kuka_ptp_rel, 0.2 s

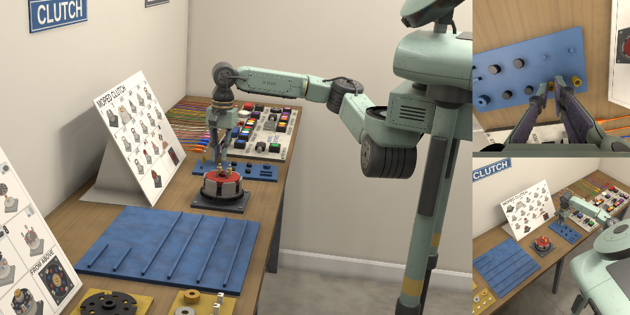R joints 61 99 -83 93 -81 96 -64, 745 -130 860, 0 0 -100, 99 13 0, 12. Torso joints 582. Base. Camera -13 1371 1426, 40 -86 -32, -89 -44 6

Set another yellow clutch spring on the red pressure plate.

PTP_REL {A1 -0.08, A2 0.61, A3 0.56, A4 -0.34, A5 0.58, A6 0.58, A7 -0.34}
GRIP(9.0)
